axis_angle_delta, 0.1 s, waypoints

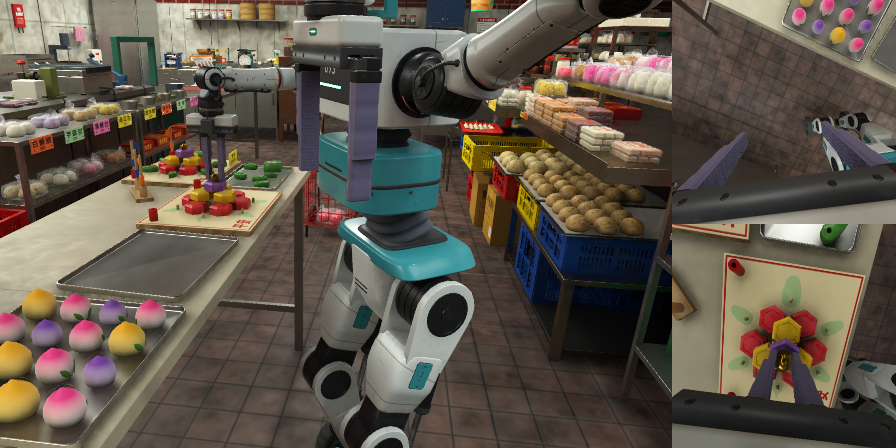R 280 -477 105, 0 0 -100, -85 53 0, 25. L 325 407 323, 0 0 -100, 0 -100 0, 128. Base. Camera 562 933 467, -40 -85 -34, -91 41 2

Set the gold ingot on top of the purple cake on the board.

right position: 0.0 0.0 -0.2; rotation: -0.21 0.28 0.94 0.7; gripper: 2.1
left position: 0.1 -0.1 0.0
base: 0.0 0.0 0.0
